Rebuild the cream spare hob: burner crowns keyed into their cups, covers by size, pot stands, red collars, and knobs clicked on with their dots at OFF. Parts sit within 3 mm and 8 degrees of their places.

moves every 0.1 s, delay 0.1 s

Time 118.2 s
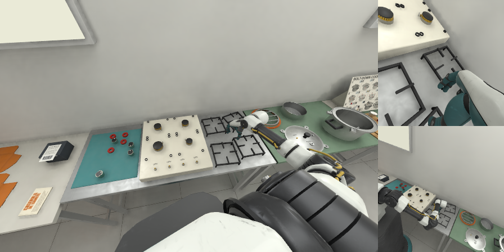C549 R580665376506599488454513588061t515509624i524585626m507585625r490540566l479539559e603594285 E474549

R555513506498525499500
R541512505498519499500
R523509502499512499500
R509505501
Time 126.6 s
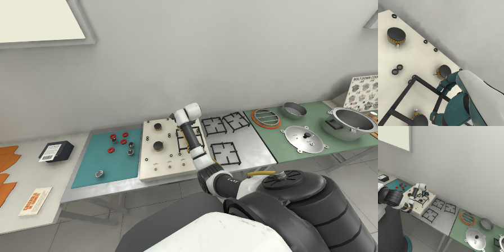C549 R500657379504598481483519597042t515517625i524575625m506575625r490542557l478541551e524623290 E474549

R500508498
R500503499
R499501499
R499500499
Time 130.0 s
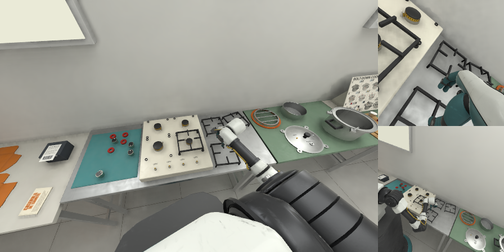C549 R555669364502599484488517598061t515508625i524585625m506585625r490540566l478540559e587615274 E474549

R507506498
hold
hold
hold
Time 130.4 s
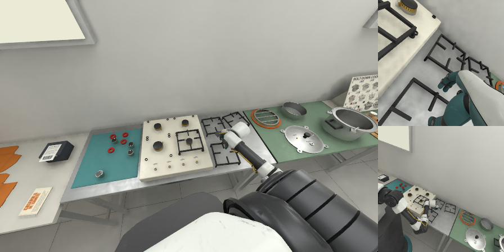C549 R558671364502599484489516598061t515508625i524585625m506585625r490540566l478540559e589614273 E474549

hold
hold
R498499501
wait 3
R499503500
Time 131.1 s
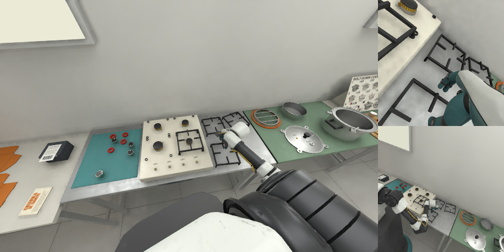C549 R558671364502599484489516598061t515508625i524585625m506585625r490540566l478540559e588615273 E474549

R499508499
R499511499
R500511499
R499510500
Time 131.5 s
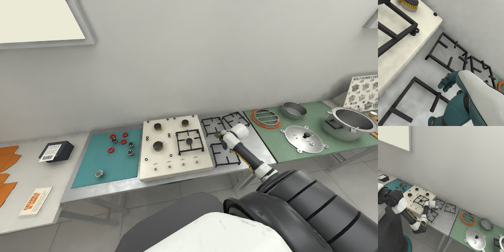C549 R558675364502599484489516598061t515508625i524585625m506585625r490540566l478540559e586617272 E474549

R499509500
R499507500
R499504500
hold
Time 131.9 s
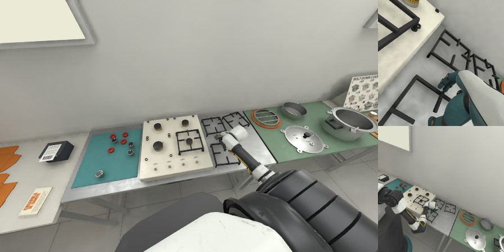C549 R558679364502599484489516598061t515508625i524585625m506585625r490540566l478540559e584618272 E474549

R499499500
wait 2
Rt500504500i500495500m500495500
R499498500
Ri500495500m500495500
Rt500504500i500495500m500495500
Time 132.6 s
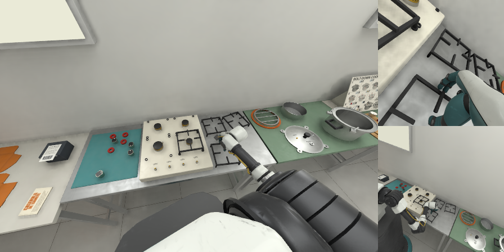C549 R558679364502599484489516598054t515512625i524581625m506581625r490540566l478540559e584618272 E474549

Ri500495500m500495500
Rt500504500i500495500m500495500
Rt500504500i501500500m500499500
Rt500504500i500501500m500501500
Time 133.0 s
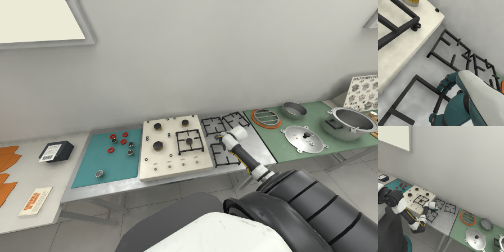C549 R558679364502599484489516598047t515515625i524577626m506577626r490540566l478540559e584618272 E474549

Rt501506499i500496499m500496499
R499498499t501517497i499490498m500490497r500500498l501500498
R499497500t502527493i498484497m499485495r500500497
R499496500t502529492i498484497m499485495l501500497
R499495500t502530492i498483497m499484496r500500497
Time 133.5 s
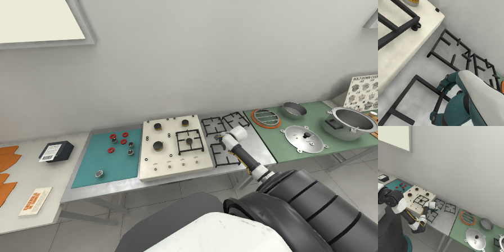C549 R558679364502599484489516598042t515518624i523576625m506576625r490540563l479540557e584618272 E474549

R499493500r500500497l500500498
R499490500l500500498
R498486500i499484497r500500497l500501498
R497480500499501500500
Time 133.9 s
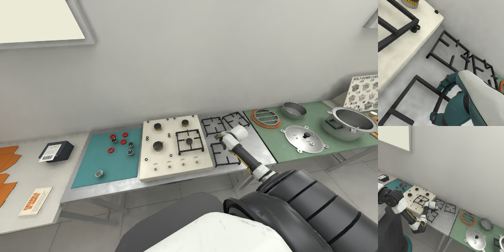C549 R558676364502599485489515598042t515517625i523575625m506575625r491540560l479540554e585617272 E474549

R495473500r500501497l500501498
R493467500499501500500
R491465501499501500500
R487465502499502500500r499501499l500501498
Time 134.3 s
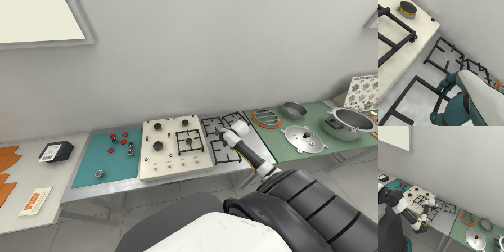C549 R555664365502599485491516598042t515517625i524575625m506575625r491541557l479541552e589614274 E474549

R482465503499502500500
R475466505499503500500
R469467506499505500500r500501499
R462472508499506500500
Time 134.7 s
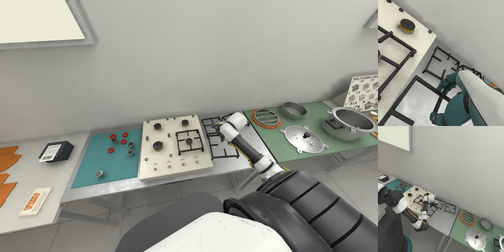C549 R547654366501599485494515599042t515517625i524575625m506575625r490542557l478542551e583617278 E474549

R457476508499506500500
R452483509499506500500
R449487510499507500500
R451492509498507500500
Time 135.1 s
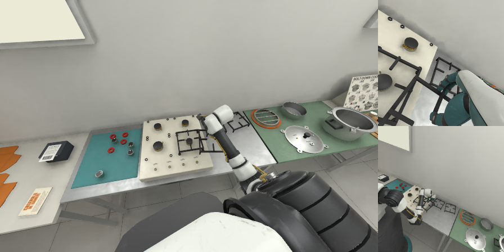C549 R528647370499599484504516599042t515517625i524575625m506575625r490542556l478542551e555626284 E474549

R456494508499506499500
R467497505499505499500
R476497503
R487497501499502500500
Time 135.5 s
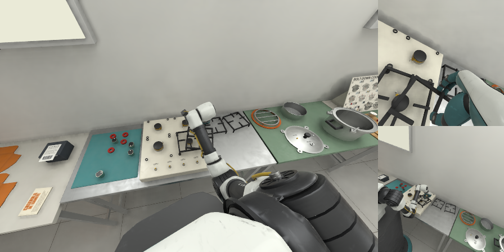C549 R517647372499599484510516598042t515517625i524575625m506575625r490542556l478542551e536627286 E474549

R493497501
R497497500
hold
hold
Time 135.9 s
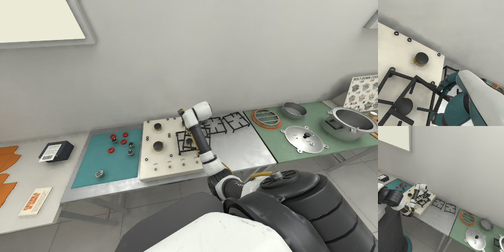C549 R515647373499599484511516598042t515517625i524575625m506575625r490542556l478542551e533626287 E474549

hold
hold
R499497498499500501500
R500497497
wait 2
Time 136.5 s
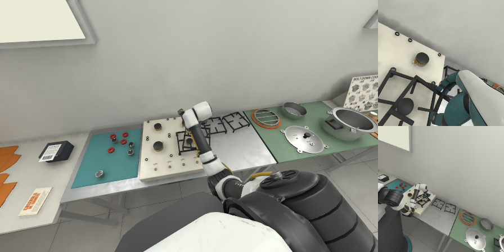C549 R515647372498599483511517598042t515517625i524575625m506575625r490542556l478542551e534627286 E474549

hold
B500500501
B499497508
B498493521
